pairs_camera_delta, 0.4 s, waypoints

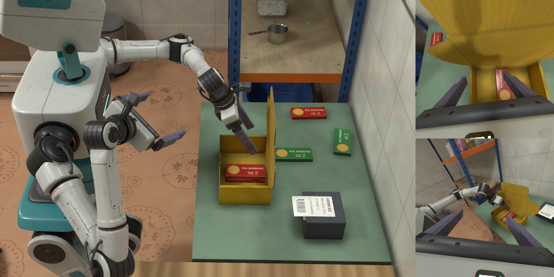R -117 -59 1401, 43 -20 88, 69 70 -19, 128. L 137 -3 1724, 50 62 60, 5 67 -74, 108. Base. Camera 2083, -1 -76 -66

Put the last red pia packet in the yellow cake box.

R: position x=+0 y=+0 z=+0 rotation rx=-0.1 ry=+0.0 rz=+0.0 | L: position x=+10 y=-95 z=+101 rotation rx=-2.1 ry=+4.2 rz=-5.0 grip=-1 | base forward=+0 left=+0 turn_left=+0.0
